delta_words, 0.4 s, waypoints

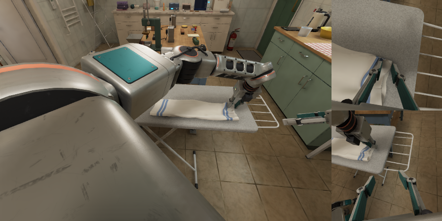R 520 420 388, -22 77 60, 94 0 34, 72. L 376 528 596, 1 94 35, 99 3 -11, 28. Camera 1430, 0 69 72, 100 0 0

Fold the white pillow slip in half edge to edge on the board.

R away 1 tipaway 0 L left 15 down 7 away 2 tipleft 1 close 19
